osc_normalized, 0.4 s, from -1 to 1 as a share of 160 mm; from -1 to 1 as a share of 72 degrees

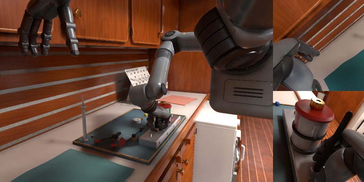R 382 -122 63, 22 -23 -95, -60 -80 5, 22, tips 17 28 123, 25 66 125, 6 67 124, -13 40 66. L 429 335 396, 0 0 -100, -100 0 0, 96, tips 17 13 122, 29 -106 123, 6 -107 125, -18 -107 121. Base. Camera 48 630 390, 49 -85 -20, -87 -50 -1

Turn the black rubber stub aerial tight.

[0.006, 0.002, -0.003, 0.000, 0.000, -0.481, 0.93, 0.005, 0.057, -0.020, -0.004, -0.036, -0.013, 0.000, -0.031, -0.015, 0.000, 0.000, -0.029, 0.000, 0.000, 0.000, 0.000, 0.000, 0.000, -1.00, 0.000, 0.000, 0.000, 0.000, 0.000, 0.000, 0.000, 0.000, 0.000, 0.000, 0.000, 0.000, 0.000, 0.000, 0.000]
